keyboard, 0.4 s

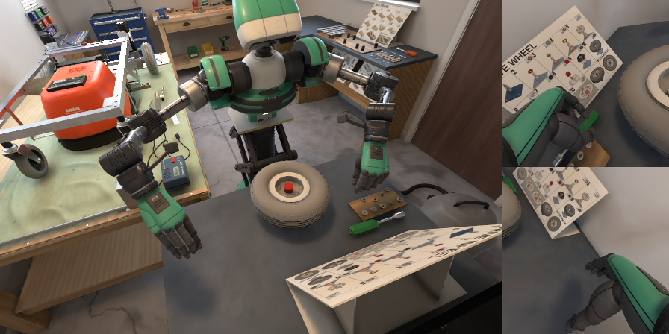R -202 496 305, 0 100 0, 74 0 -68, 95, tips 15 -8 124, 21 102 126, 4 102 125, -12 103 122, -27 100 104. L 278 548 473, -16 99 -3, 13 6 99, 9, tips 15 -30 124, 16 -64 125, 6 -44 74, -10 -40 66, -21 -39 59. Base. Camera 690, -5 69 73, 100 7 0

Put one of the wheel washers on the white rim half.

L> d45 f65 s8 i1 e10 j3 z4
